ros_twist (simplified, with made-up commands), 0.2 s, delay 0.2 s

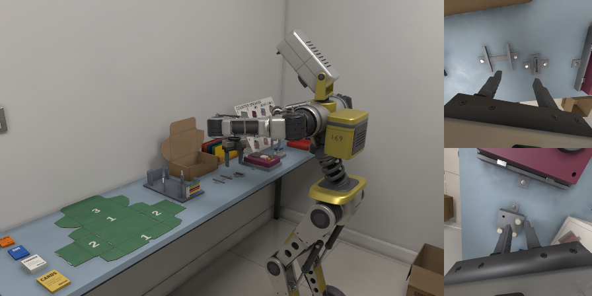R 459 -338 56, 0 0 -100, 86 51 0, 26. L 448 62 82, 0 0 -100, -33 -94 0, 66. Base. Camera -586 1396 727, 61 -73 -32, -77 -64 0

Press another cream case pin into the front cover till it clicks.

right_twist: {linear: {x: -0.002, y: 0.008, z: -0.031}, angular: {x: 0.00, y: 0.00, z: 0.00}}
right_gripper: {position: 0.026}
left_twist: {linear: {x: 0.000, y: 0.000, z: 0.000}, angular: {x: 0.00, y: 0.00, z: 0.00}}
left_gripper: {position: 0.066}
cmd_vel: {linear: {x: 0.000, y: 0.000}, angular: {z: 0.00}}
